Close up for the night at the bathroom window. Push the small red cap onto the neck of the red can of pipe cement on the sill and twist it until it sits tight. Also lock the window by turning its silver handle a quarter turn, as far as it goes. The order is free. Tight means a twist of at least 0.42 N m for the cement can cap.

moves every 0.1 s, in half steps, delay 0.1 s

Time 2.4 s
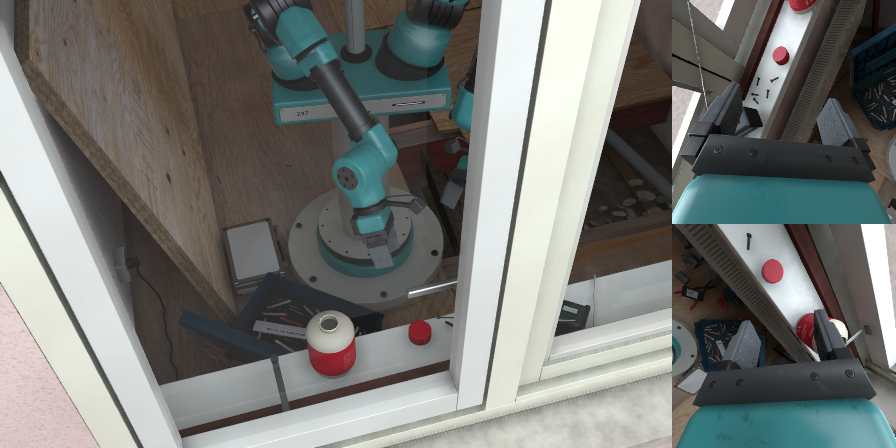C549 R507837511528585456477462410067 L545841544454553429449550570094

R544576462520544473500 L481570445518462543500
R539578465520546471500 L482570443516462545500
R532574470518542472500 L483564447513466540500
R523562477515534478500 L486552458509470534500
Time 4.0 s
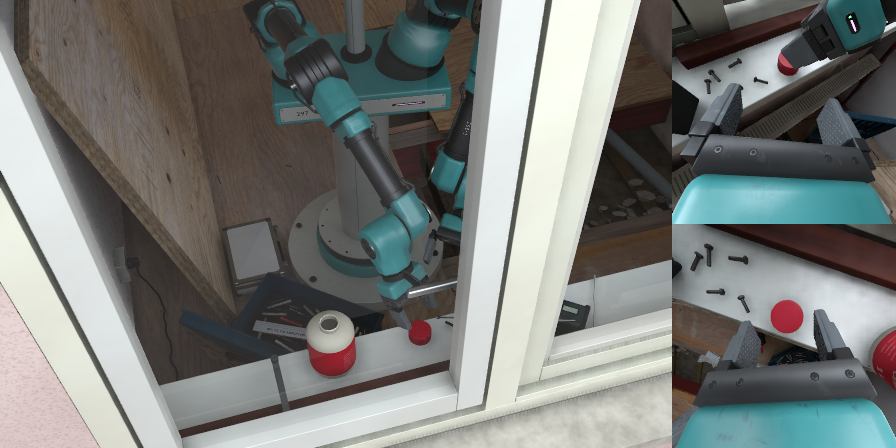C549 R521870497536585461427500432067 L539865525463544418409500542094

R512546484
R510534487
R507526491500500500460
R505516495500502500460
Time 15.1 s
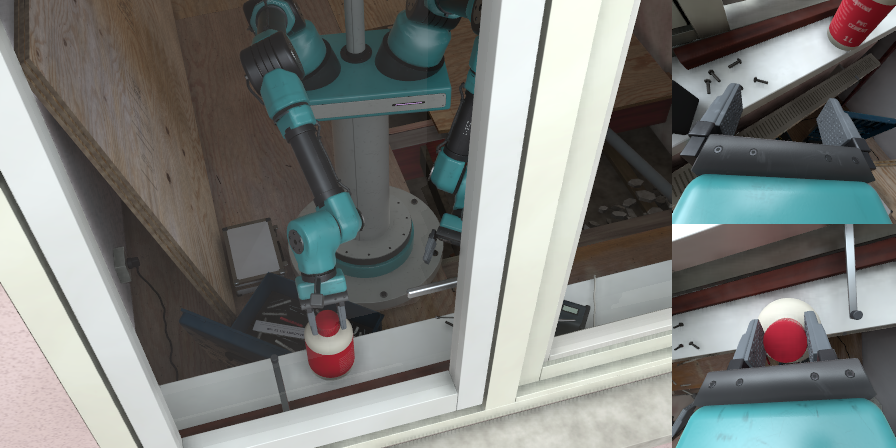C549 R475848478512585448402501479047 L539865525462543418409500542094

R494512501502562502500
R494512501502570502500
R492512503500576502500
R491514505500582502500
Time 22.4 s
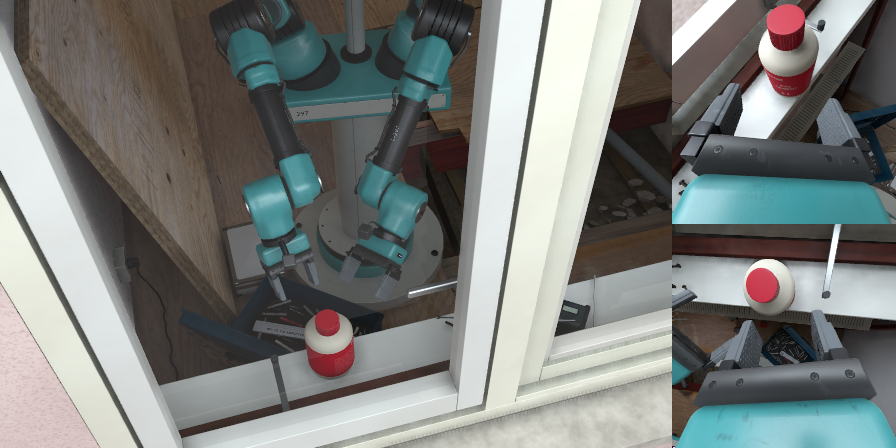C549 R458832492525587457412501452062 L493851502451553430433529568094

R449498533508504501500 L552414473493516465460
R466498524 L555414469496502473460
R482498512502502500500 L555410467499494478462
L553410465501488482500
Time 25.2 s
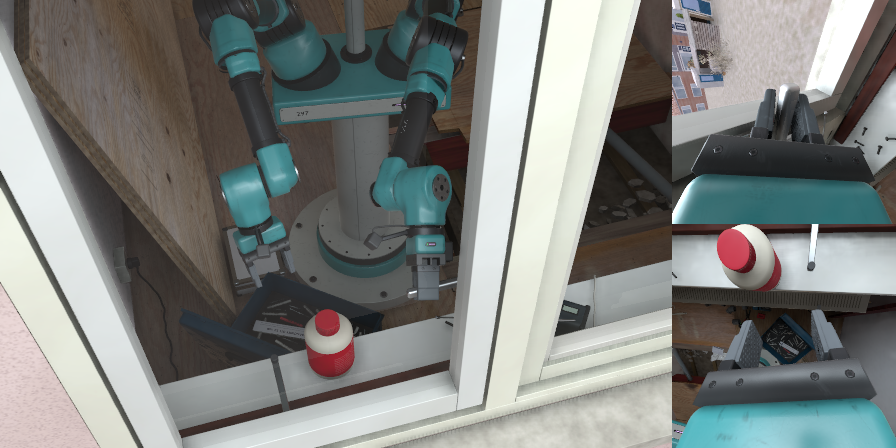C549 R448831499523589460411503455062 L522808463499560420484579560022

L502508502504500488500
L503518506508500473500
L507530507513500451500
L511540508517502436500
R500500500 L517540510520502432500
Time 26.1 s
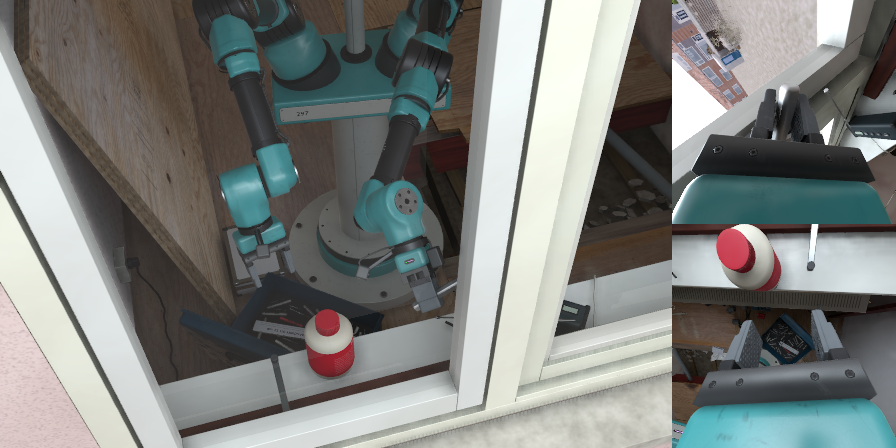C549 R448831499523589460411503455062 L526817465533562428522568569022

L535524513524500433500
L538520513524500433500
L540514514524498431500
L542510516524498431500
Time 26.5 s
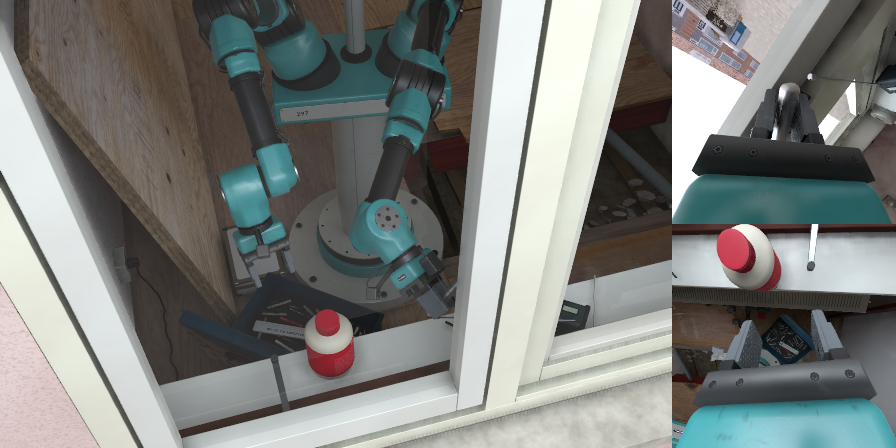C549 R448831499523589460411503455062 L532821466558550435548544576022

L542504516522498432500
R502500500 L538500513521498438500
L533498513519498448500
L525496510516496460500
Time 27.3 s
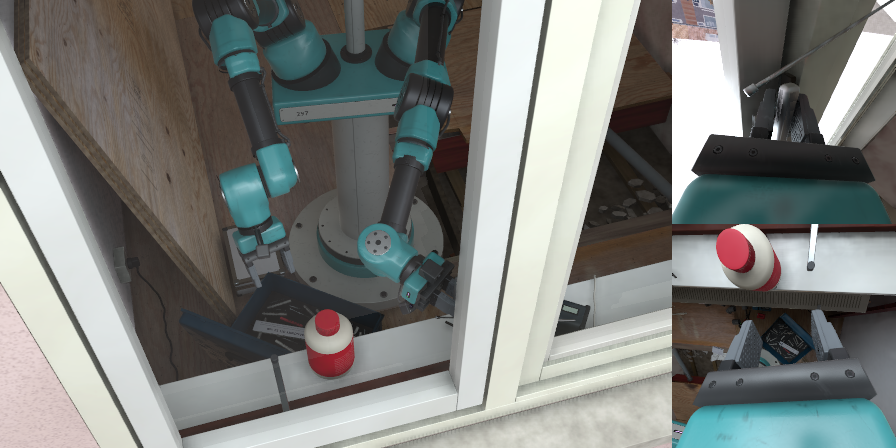C549 R448832499523589460411503455062 L541823469578517440561498579023

hold
L515498508513494480515
L509498505509494491500
L500502500505496505515
L492502499503498505500
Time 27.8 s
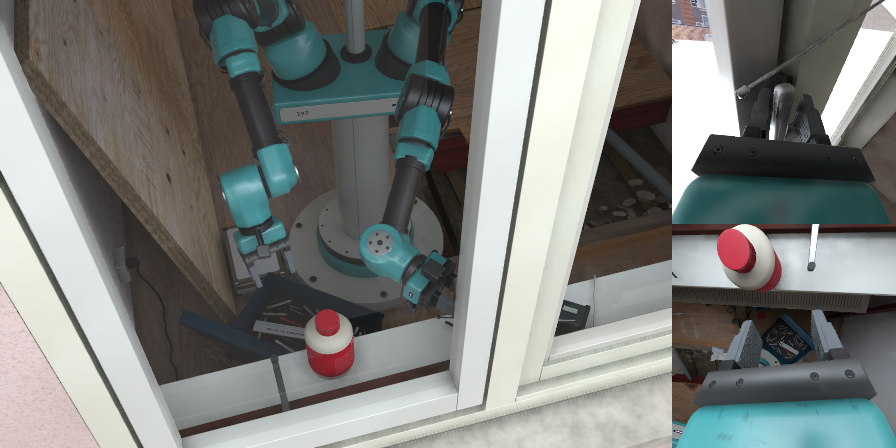C549 R448832499523589460411503455062 L543822469579517441560497580036

R500498500 L494500503502498498508
L486496514
R502500500 L472488526
L460482543502500500500
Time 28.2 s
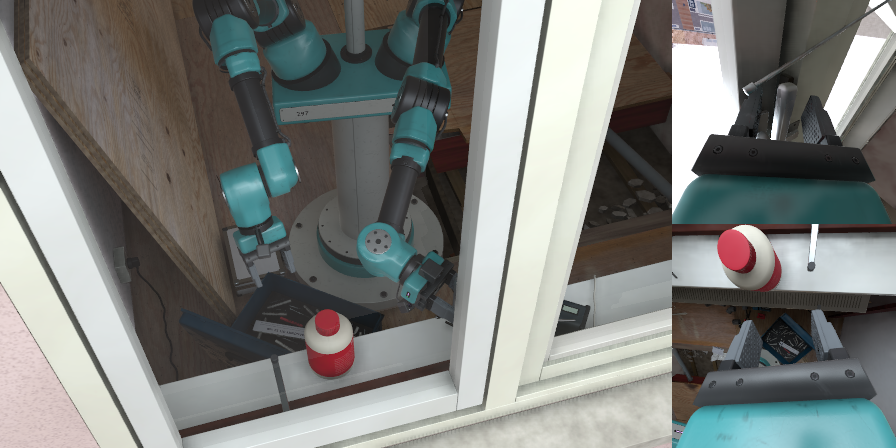C549 R448831499523589460411503455062 L540823470579520442559498581050

L455478558
L461466573
R500500500 L473464577
L480466570
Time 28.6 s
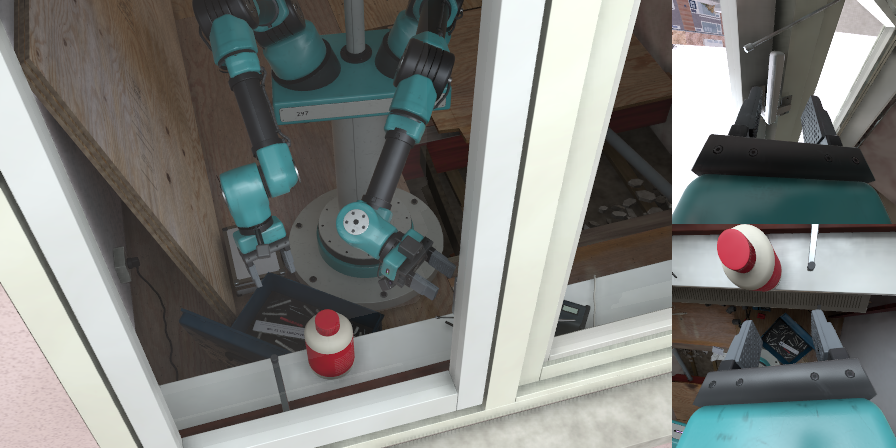C549 R448831499523589460411503455062 L531817482579520442560497580050

L487478553
L494488529
hold
L502500500500500500500
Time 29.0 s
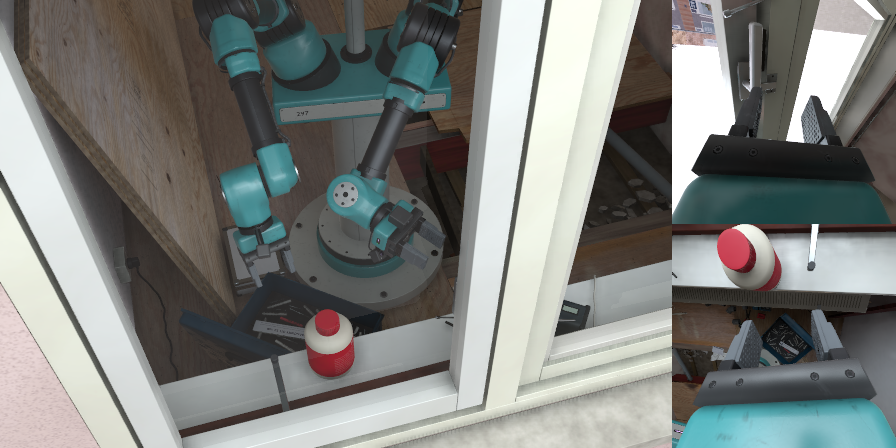C549 R448831499523589460411503455062 L528812493579520442560497580050

hold
hold
hold
hold
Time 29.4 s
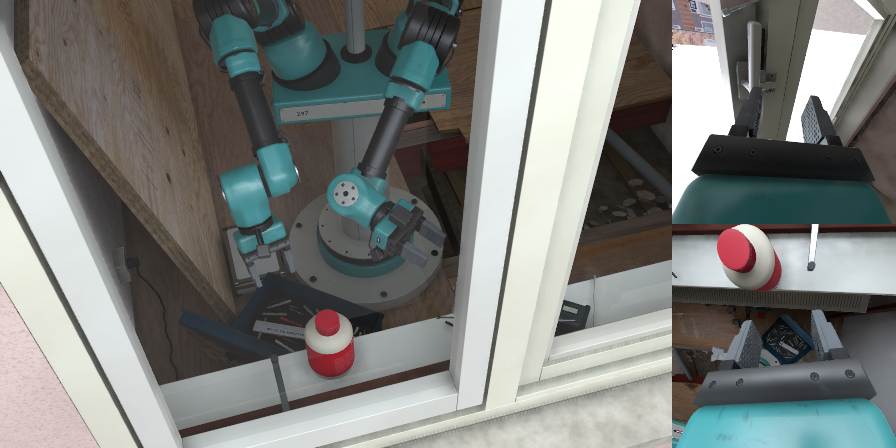C549 R448831499523589460411503455062 L528812493579520442560497580050

hold
hold
hold
hold
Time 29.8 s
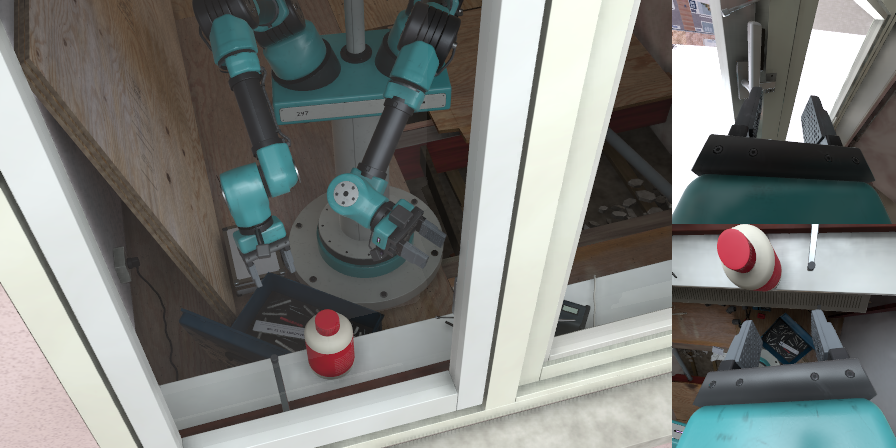C549 R448831499523589460411503455062 L528812493579520442560497580050

done
